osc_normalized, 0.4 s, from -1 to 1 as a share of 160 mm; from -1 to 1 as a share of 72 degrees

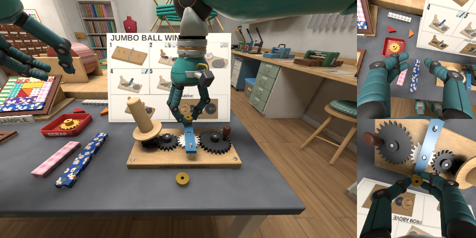R 495 -26 73, 0 0 -100, -37 93 0, 16, tips 0 -18 145, 12 15 146, -12 15 146. L 462 244 202, 58 1 -81, 11 -99 7, 31, tips 0 25 146, 12 -24 147, -12 -23 146. Base. Head 0 32. Camera 197 0 251, 85 0 -53, 0 -100 0

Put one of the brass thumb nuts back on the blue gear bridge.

[-0.006, 0.004, 0.000, -0.001, 0.006, -0.710, 0.98, 0.000, 0.000, 0.000, 0.000, 0.000, 0.000, 0.000, 0.000, 0.000, 0.000, 0.000, 0.000, 0.000, 0.000, 0.000, 0.50, 0.000, 0.000, 0.000, 0.000, 0.000, 0.000, 0.000, 0.000, 0.000, 0.000, 0.000, 0.000, 0.000, 0.000]
